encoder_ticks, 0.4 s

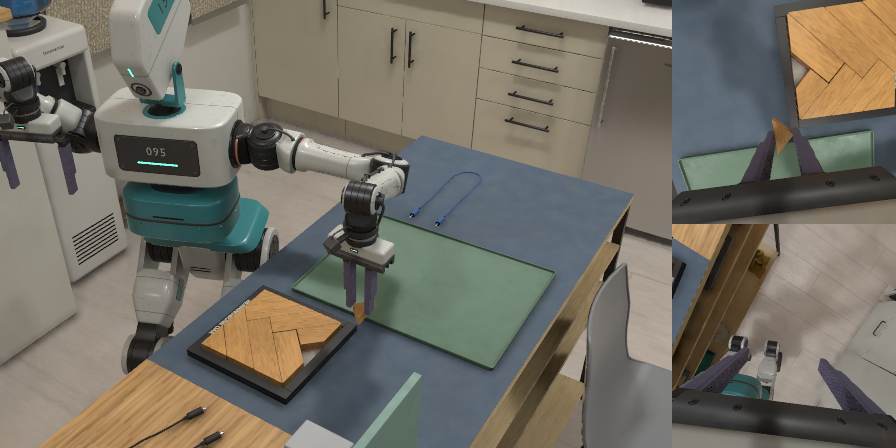R joints -26 135 66 111 -42 98 -120, 317 -196 254, 0 0 -100, 0 -100 0, 128. L joints 74 79 -52 88 86 -112 -15, 401 526 90, -1 0 -100, -38 -93 1, 32. Torso joints 204. Base. Camera 1632 728 1120, -82 -17 -55, -19 98 -1
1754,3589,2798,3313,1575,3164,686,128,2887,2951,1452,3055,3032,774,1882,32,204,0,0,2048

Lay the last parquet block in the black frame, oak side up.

1754,3588,2798,3313,1576,3164,686,128,2943,2768,1392,2996,2984,782,1985,0,204,0,0,2048
